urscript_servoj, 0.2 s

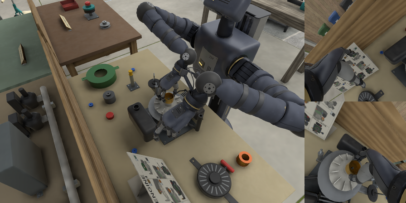R joints 123 6 -100 119 81 -83 114, 393 68 952, 0 1 -100, 100 1 0, 45, tips 14 17 124, 24 76 126, 6 77 125, -10 42 56, -22 41 51. L joints 132 64 -105 108 89 -78 42, 520 300 1073, 0 0 -100, -100 3 0, 96, tips 15 12 123, 23 -106 124, 6 -106 125, -10 -40 66, -21 -39 60. Torso joints 570. Base. Camera 712 588 1639, -26 -59 -76, -89 45 -4
servoj([2.1393, 0.0971, -1.7467, 2.0739, 1.4106, -1.4416, 1.9922]) # right
rq_move(136) # right
set_thumb([0.014, 0.017, 0.124]) # right
set_index([0.024, 0.076, 0.126]) # right
set_middle([0.006, 0.077, 0.125]) # right
set_ring([-0.010, 0.042, 0.056]) # right
set_little([-0.022, 0.041, 0.051]) # right
servoj([2.3055, 1.1201, -1.8395, 1.8838, 1.5618, -1.3647, 0.7321]) # left
rq_move(0) # left
set_thumb([0.015, 0.012, 0.123]) # left
set_index([0.023, -0.106, 0.124]) # left
set_middle([0.006, -0.106, 0.125]) # left
set_ring([-0.010, -0.040, 0.066]) # left
set_little([-0.021, -0.039, 0.060]) # left
set_torso([0.570])
set_base([0.000, 0.000, 0.0000])

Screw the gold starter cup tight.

servoj([2.1209, -0.0428, -1.7334, 1.9154, 1.5708, -1.6748, 2.3281]) # right
rq_move(176) # right
set_thumb([0.017, 0.037, 0.120]) # right
set_index([0.023, 0.066, 0.124]) # right
set_middle([0.006, 0.067, 0.122]) # right
set_ring([-0.011, 0.042, 0.057]) # right
set_little([-0.021, 0.041, 0.052]) # right
servoj([2.3032, 1.1192, -1.8404, 1.8803, 1.5619, -1.3622, 0.7299]) # left
set_middle([0.005, -0.106, 0.125]) # left
set_base([0.000, 0.000, 0.0002])
